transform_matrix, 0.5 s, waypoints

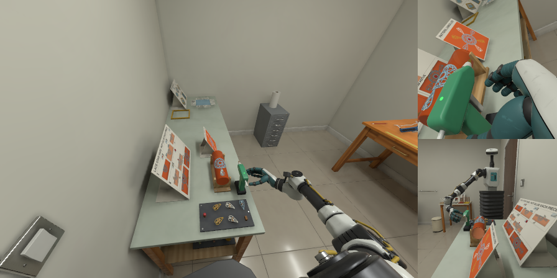R 458 -423 115, 38 86 -35, 91 -42 -3, 75, tips 15 2 124, 21 92 126, 4 91 125, -12 92 122, -28 93 108. Base. Camera 73 -36 769, 75 -27 -61, -34 -94 0
matrix: 0.167 0.909 0.381 0.458 0.306 -0.415 0.857 -0.423 0.937 -0.027 -0.348 0.115; gripper: 0.075; thumb: 0.015 0.002 0.124; index: 0.021 0.092 0.126; middle: 0.004 0.091 0.125; ring: -0.012 0.092 0.122; little: -0.028 0.093 0.108
base: 0.000 0.000 0.000

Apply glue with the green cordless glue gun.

matrix: 0.180 0.891 0.417 0.480 0.290 -0.454 0.843 -0.382 0.940 -0.031 -0.340 0.098; little: -0.028 0.094 0.108
